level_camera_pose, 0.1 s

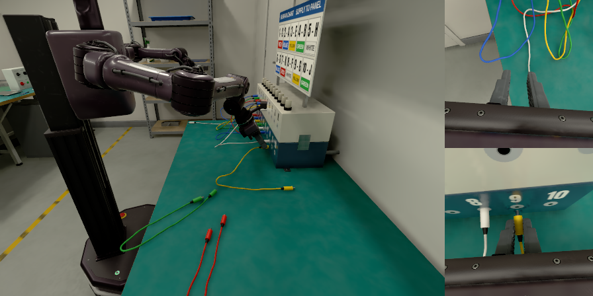R 159 389 775, 57 82 0, 1 0 -100, 12. L -82 310 1214, 55 82 -18, -32 0 -95, 23. Base. Camera 449, -1 46 89, 100 2 0
R540597444557582500501500400012 L480578554555582482468500405023 B500500500

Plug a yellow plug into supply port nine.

R542597444558582500501500400000
